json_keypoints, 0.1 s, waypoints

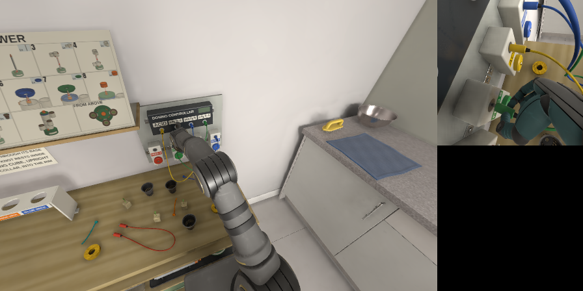R 688 115 189, 66 53 -53, 0 -71 -71, 3, tips 16 27 91, 15 48 92, 5 38 52. Base. Head -20 40. Camera 20 130 744, 72 -26 -64, -34 -94 0
{"arm": {"points": [608.7, 51.6, 252.5, 688.4, 123.1, 196.9, 688.3, 106.6, 180.5], "thumb": [15.6, 26.9, 90.7], "index": [15.4, 47.8, 92.0], "middle": [5.3, 37.7, 52.2]}, "base": [0.0, 0.0, 0.000], "head": [-0.350, 0.697]}

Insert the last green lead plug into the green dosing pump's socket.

{"arm": {"points": [612.6, 51.5, 253.1, 692.3, 121.7, 196.6, 692.3, 107.6, 182.5], "thumb": [17.0, 35.4, 87.4], "index": [17.3, 38.0, 86.2], "middle": [5.3, 37.8, 53.0]}, "base": [0.1, -0.9, 0.000], "head": [-0.350, 0.701]}
